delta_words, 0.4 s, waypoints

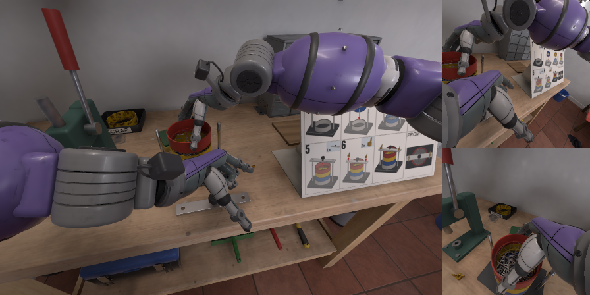R -86 242 363, -44 88 -18, -39 -1 92, 96, tips 18 -20 120, 21 101 123, 3 101 123, -14 97 120. L 47 257 189, 74 66 -13, -18 0 -98, 72, tips 16 13 123, 15 -106 124, 6 -44 74, -10 -40 66. Base. Head -11 39. Camera 383, 0 63 78, 100 0 0

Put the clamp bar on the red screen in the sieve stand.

R down 10 tipaway 0 close 5t496512504i500489502m500491500r502491500 L right 0 open 1t500500500i500500500m500500500r500500501 B500500500 E500500
